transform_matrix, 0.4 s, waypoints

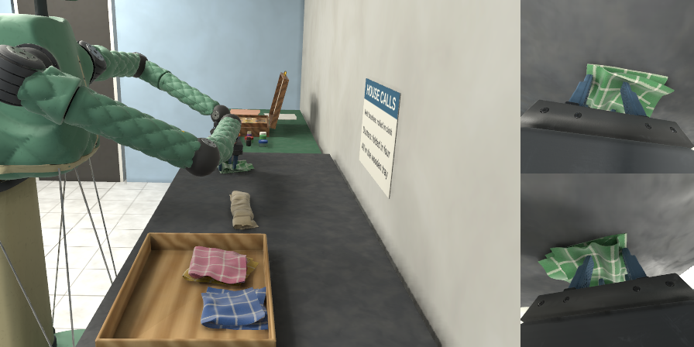R 580 468 868, -9 30 -95, -95 -31 -1, 52. L 555 547 868, 6 -17 -98, 95 31 0, 51. Base. Camera 720 -1458 1431, 0 96 -29, 100 1 2
right matrix: 0.298 -0.950 -0.087 0.580 -0.903 -0.311 0.297 0.468 -0.309 -0.010 -0.951 0.868; gripper: 0.052
left matrix: -0.300 0.952 0.058 0.555 0.937 0.306 -0.166 0.547 -0.176 0.004 -0.984 0.868; gripper: 0.051
base: 0.000 0.000 0.000

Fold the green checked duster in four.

right matrix: 0.297 -0.951 -0.089 0.585 -0.903 -0.310 0.296 0.469 -0.309 -0.008 -0.951 0.867; gripper: 0.067
left matrix: -0.299 0.952 0.063 0.557 0.939 0.305 -0.161 0.548 -0.172 0.011 -0.985 0.866; gripper: 0.056
